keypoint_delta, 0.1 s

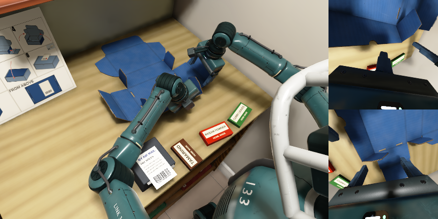R 219 647 662, -12 98 18, -51 -21 83, 92. L 184 686 532, 50 81 32, 69 -59 42, 0. Base. Camera 758, 10 80 59, 99 -13 0

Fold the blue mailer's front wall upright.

R477505538502499494498505493 L500499500503498502497503498 B500500500
